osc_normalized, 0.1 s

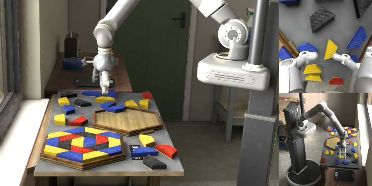R 612 87 912, 2 -4 -100, 56 -83 5, 42, tips 0 -34 158, 30 124 157, 0 31 160, -30 124 157. Base. Camera -270 1809 1465, 36 -89 -28, -92 -39 5

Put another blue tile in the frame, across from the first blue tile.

[0.112, -0.094, -0.003, 0.000, -0.006, -0.100, 0.45, 0.000, 0.000, 0.000, 0.000, 0.000, 0.000, 0.000, 0.000, 0.000, 0.000, 0.000, 0.000, 0.000, 0.000, 0.000]
